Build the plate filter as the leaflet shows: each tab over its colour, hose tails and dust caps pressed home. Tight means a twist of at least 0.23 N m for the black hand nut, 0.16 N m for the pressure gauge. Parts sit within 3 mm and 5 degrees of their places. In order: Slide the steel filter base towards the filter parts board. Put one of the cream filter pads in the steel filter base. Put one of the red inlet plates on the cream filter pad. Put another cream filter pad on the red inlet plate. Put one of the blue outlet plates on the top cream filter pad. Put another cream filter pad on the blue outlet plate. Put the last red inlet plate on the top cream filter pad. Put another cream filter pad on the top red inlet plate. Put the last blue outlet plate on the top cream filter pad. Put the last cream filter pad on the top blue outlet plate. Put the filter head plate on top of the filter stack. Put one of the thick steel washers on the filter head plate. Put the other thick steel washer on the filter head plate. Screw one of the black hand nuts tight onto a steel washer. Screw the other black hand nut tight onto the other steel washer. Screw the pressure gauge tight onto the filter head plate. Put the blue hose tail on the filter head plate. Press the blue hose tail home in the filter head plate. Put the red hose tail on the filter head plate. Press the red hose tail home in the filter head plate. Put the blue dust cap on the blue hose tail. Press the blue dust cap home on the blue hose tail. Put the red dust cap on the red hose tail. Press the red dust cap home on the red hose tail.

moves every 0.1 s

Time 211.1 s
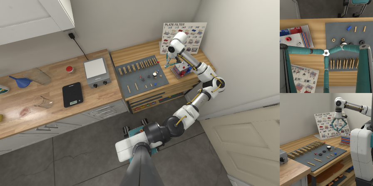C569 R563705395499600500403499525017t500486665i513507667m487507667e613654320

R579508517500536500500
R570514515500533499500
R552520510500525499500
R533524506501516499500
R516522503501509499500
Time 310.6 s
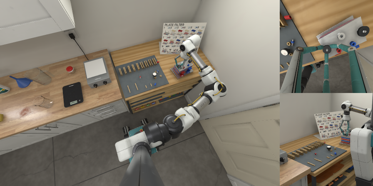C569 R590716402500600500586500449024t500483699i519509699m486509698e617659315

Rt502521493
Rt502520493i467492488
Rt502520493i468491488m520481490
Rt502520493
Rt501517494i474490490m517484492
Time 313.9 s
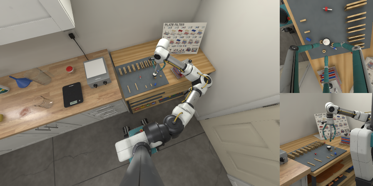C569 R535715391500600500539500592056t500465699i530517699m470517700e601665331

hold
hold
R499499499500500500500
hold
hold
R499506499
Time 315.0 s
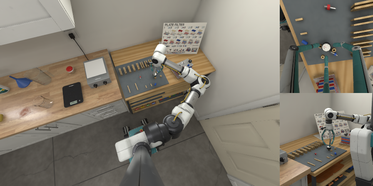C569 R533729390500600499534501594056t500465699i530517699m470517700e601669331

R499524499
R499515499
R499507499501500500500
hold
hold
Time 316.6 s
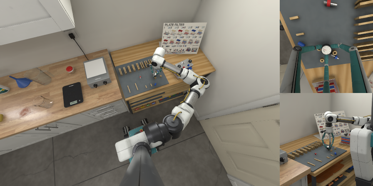C569 R533734391501600500534500594034t500477699i521511699m480512699e601671330

R500487499500499500500t500512496i482491494m517490494
R501471500500497500500t500509497i485493495m514491495
R504457501500492500500
R511445503500483500500
R520441505500472500500
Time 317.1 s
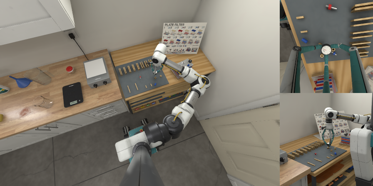C569 R534724391500600500527500596034t500476698i521511699m480511699e601668331

R532447509500458500500e509479495
R542455512500447500500t500511497m516492495e513480491
R551465515500438500500t500512497i482491494m518490494
R556470517500432500500t500514496i480490493m520489493
R558474518500429499500t500515496i479489493m521488493
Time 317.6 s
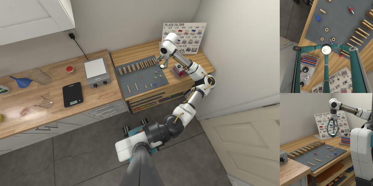C569 R549707397500600500461500592034t500476698i521511699m480512699e605661328

R559475518500427499500
R559476518501427499500t500514496
R559477518500427500500
R557480517500427500500e504490496
R556483517500426500500
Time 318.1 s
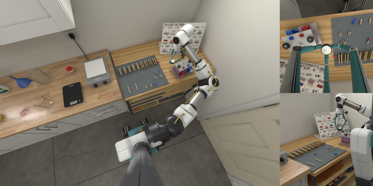C569 R572699404499600500402499520034t500476698i521511699m481512699e608658325

R553487516501426499500
R551491515501426499500
R548495514501427499500
R546499513501428500500i478490492
R541505512501433500500
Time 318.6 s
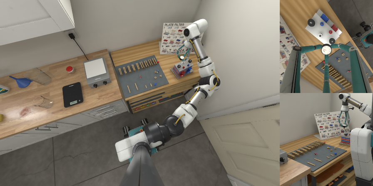C569 R592696411499600499429499430034t500476698i521511699m480512699e607656326

R535510510501441500500
R524516507501457499500
R515520503501472499500
R507520501
R503516499t500509498i485493495m514491495
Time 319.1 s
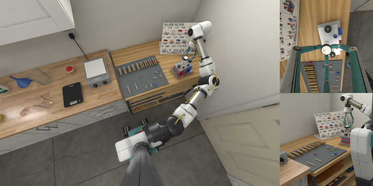C569 R602702414499600499478499403034t500477698i520512699m480512699e607657326

hold
Rm515492495
hold
R499499498
hold
hold
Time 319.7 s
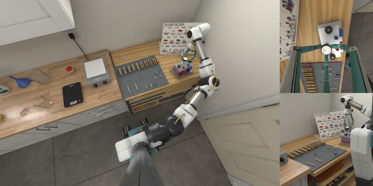C569 R602705414500600500479499402034t500476698i520512699m480512699e607658325

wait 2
R499499497
hold
R499501496501499500500
R498503496
R499505497
R498505497
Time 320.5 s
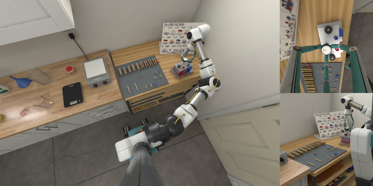C569 R602706414500600500480500402034t500476698i520512699m480512699e609658324

R499506498
R499506498
R499506498
R499505498
hold
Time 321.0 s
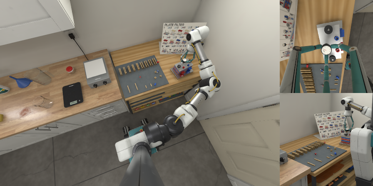C569 R602709413500600500480500402034t500476698i520512699m480512699e609659323

hold
hold
R499498498500508500500e498498503
R499497498500517500500
R499497498500536500500i484493495m516492495
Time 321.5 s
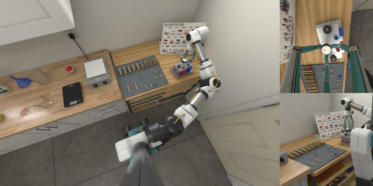C569 R602709413500600500471500404034t500476699i521511699m480512699e609658323

R499497498500554500500i485494496m515492495
R499497498500567500500
R499497498500574500500
R499497498500576500500i484494495m516491495e497501503
R499498498500577500500t500512497i481492494m518490494
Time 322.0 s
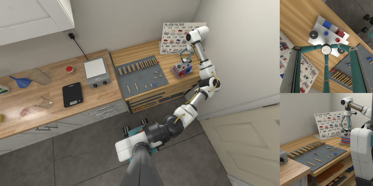C569 R602709413500600500407500463034t500476699i521511699m480512699e609659323

R499497498500577500500t500514496i479491493m520488493
R499498498500577500500m521488492
R499497498500577500500
R499497498500577500500e497501503
R499497497500577500500
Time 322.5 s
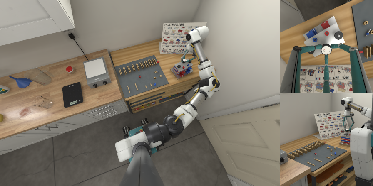C569 R602709413500600500420500560034t500476698i520511699m480512699e609660323

R499497497500577500500
R499497497500577500500
R499497498500577500500
R499497498500577500500e496501505
R499498498500577500500i478490492m521487492
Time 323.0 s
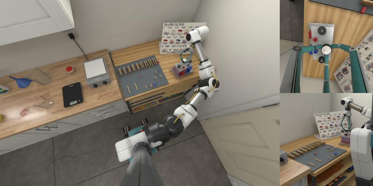C569 R602709413500600500510500600034t500477698i521512699m480512699e608660323

R499497498500577500500
R499498498500577500500
R499497498500577500500
R499497498500578500500e497501503
R499497498500578500500
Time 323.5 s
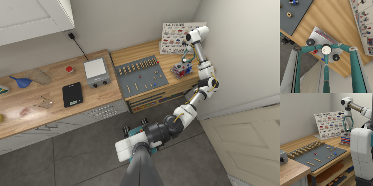C569 R602710413500600500590500543034t500477698i520512699m480512699e608661324

R499497498500577500500
R499497498500577500500
R499497498500577500500
R499497498500577500500
R499497498500573500500e498501501
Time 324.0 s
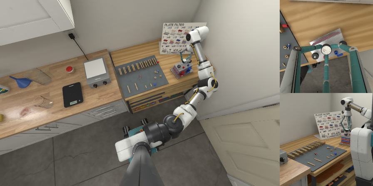C569 R602710413500600500584500445034t500477698i520512699m480512699e608662324

R499497498500554500500
R499497498500532500500
hold
hold
hold
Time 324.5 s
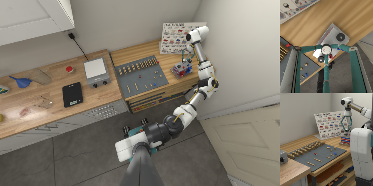C569 R602710413500600500558500419034t500477698i520512699m480512699e608662324

hold
R499497498500494500500t500510498i483493495m516490495
R499497498500485500500t500503499i494498498m505497498
R499498498500471500500t500499500i501500500m500501500
R499498498501458500500t500499500i502500500m500501500
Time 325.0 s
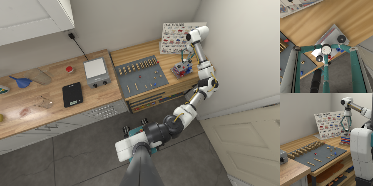C569 R602709413500600500571500430037t500475699i521513699m478512700e608662324

R499498498501444500500t500499500i502500500m499501500
R499498498501434500500t500498500i502500500m499502500
R499498498500427500500t500497500i502501500m498502500
R499499498500424500500i503502500m496502500
R499498498500423500500t500498500e498496503
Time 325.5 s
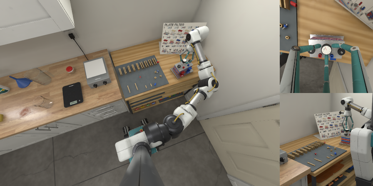C569 R602709413500600500599500512045t500472699i525514699m475515700e608662324

R499499498500423500500t500498501
R500498498500423500500
R499499498500423500500
R499498498500423500500
R499498498500422500500
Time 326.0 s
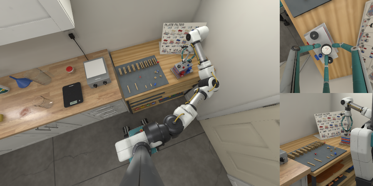C569 R602709413500600500541500591048t500470700i526515699m474515700e608661324

R499498498500422500500
R499498498500422500500e498497503
R499498499500423500500
R499498498500423500500
R499499498500423500500
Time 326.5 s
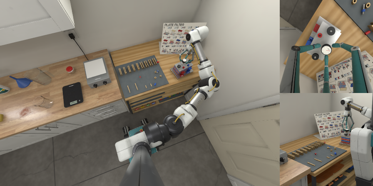C569 R602709414500600500443500582048t500470700i526515699m474515700e608660324

R499499498500422500500
R499498499500422500500
R499498499500422500500e499496500
R499498499501423500500
R499498498501423500500
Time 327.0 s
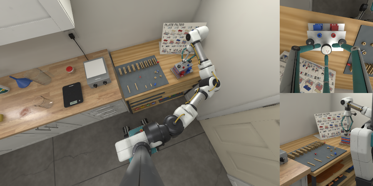C569 R602709414500600500400500493048t500470700i526515699m474515700e609659324

R499498498500423500500
R499498498500422500500
R499499498500422500500
R499499498500422500500
R500498498500423500500
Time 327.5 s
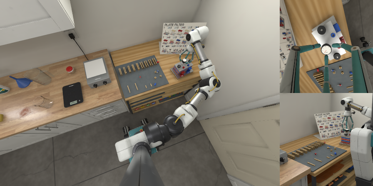C569 R602709414500600500446500416048t500470700i526515699m474515700e609659323

R500498498500427500500
R499498498500446500500
R499498498501468500500
R499498498501486500500
hold
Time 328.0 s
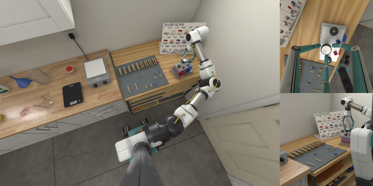C569 R602709414500600500511500401048t500470700i526515699m474515700e609659323

hold
hold
R499498498500503500500t500503500i498499501m503498500
R499498498500508500500t500505500i496498501m505497500
R499499498500522500500t500505500i496498500m505497500e498498503
R499499498500537500500t500505500i495497500m505497500
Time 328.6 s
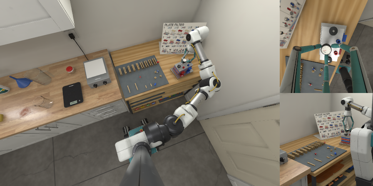C569 R602709414500600500504500400039t500474700i523513700m478513700e609659323

R499498498500552500500t500503499i495497499m504498499
R500498498500563500500t500509497i488494496m511493496
R500499498500569500500t500515495i480490493m518489493
R499498498500571500500t500517495i479489492m520487492
R499498498500572500500
